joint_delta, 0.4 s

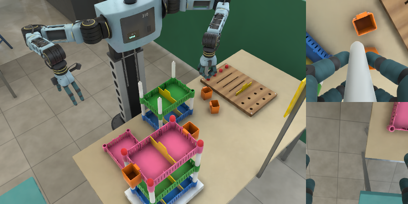R joints 92 126 -78 135 99 -100 -2, 233 -450 324, 0 0 -100, 98 22 0, 112, tips 19 -66 131, 19 66 131, -19 66 131, -19 -66 131. L joints 86 67 -99 123 80 -80 -63, 398 242 196, 3 1 -100, 51 86 2, 14, tips 18 16 131, 19 -15 130, -19 -6 127, -19 6 127. Torso joints 738. Base. Camera 1152 -543 1144, -59 34 -74, 54 84 -5

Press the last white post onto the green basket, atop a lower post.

R501501503500503497500500m500500500r500500500 L538255541385567453430486t500489496i504516493m500505497r500495497 T498 B500500500
